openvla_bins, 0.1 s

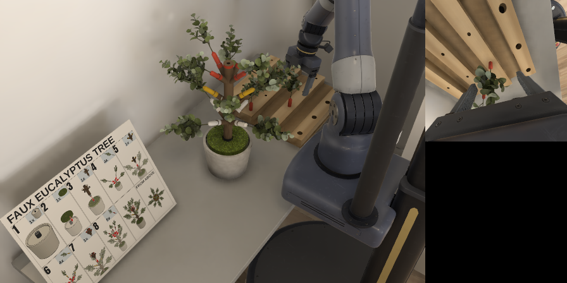R 276 -191 1654, -18 79 58, 62 55 -56, 90. Base. Camera 1173, -1 -71 -71

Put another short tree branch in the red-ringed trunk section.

127 130 130 129 129 128 208 128 128 128
